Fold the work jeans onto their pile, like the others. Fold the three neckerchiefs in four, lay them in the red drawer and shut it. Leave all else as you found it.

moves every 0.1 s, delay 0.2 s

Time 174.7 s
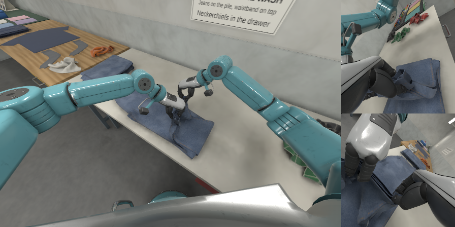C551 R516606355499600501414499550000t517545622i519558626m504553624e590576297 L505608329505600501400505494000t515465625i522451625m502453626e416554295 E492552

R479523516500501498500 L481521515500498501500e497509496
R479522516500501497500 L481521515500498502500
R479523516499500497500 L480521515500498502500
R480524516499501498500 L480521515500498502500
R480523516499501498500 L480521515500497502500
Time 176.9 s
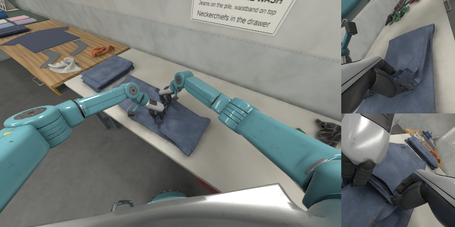C551 R494633373505600497415506553001t516541623i521557625m504556624e552575305 L482633346500600500401500486002t515463625i521445626m504446625e417566291 E492552

R499502500501500502500t499495501i500502500m500502500 L500502501t500502500i500498500m500498500
R499501501501500502500t500492500i500505500m500505500 L500501501t500507500i500494500m500495500
R499500501501500502500t500496500i500502500m500502500 L499501501t500504500i500497500m500498500
R500500501501500502500t500492500i500505500m500505500 L498501501t500507500i500494500m500494500
R499500501502500502500t500496500i500502500m500502500 L498501501t500502500i500498500m500498500
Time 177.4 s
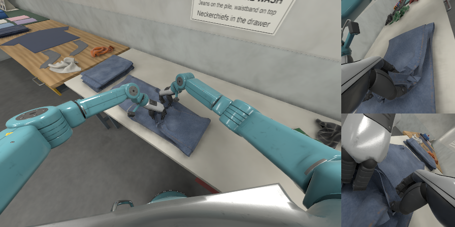C551 R493633373502600499415503553021t515528625i521563626m504564626e553576305 L482634347500600500401500486016t515468625i521438625m504437625e418567291 E492552

R498501502502500503500t500495500i500503500m500503500 L496500502t500504500i500496500m500496500
R496501503502500504500i500502500 L494500503m500498500
R495501504502500504500 L491500504m500498500
R493500506503500504500i500502500m500502500 L489501505t501502500i500498500m500498500
R492500507503500504500 L487501505
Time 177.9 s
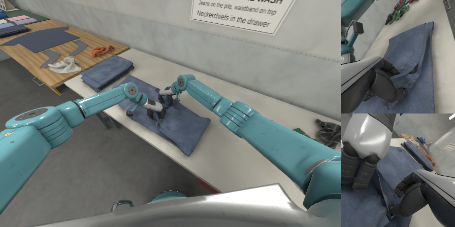C551 R492634375497600502415496553031t515522624i521568626m504568626e554578304 L480634348500600500401500486027t515474624i521432625m504432625e417567291 E492552

R492500507503500504500t501499500 L487501504
R493500507502500504500t501501500 L488500504t500501500
R492499507502500504500t500502500i500501500 L489500503t500501500i500499500m500499500
R492498507503500504500 L488499502
R492498506502500503500i500502500m500502500 L488499502t500502500i500499500m500498500e494496500
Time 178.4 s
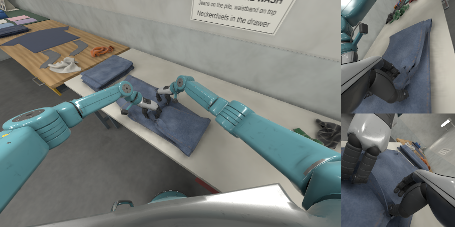C551 R488634378490599506416488552033t515522625i521569626m504570626e550577304 L474634350500600500401500486030t515476624i521431625m504430625e416567290 E492552

R495497506502500502500 L490498500500498500500
R498495504t499499500i500502500m500502500 L492496498500496500500t500503500i500497500m500498500
R502489503500500500500t499497500i500503500m500503500 L494489495500493500500t500503500m500498500
R506481503499500498500i500501500m500502500 L495482494500490500500t500503500i500497500m501498500
R510473504498500497500t499494500i500504500m500504500 L496473493500489500500t500504500i500497500m501497499
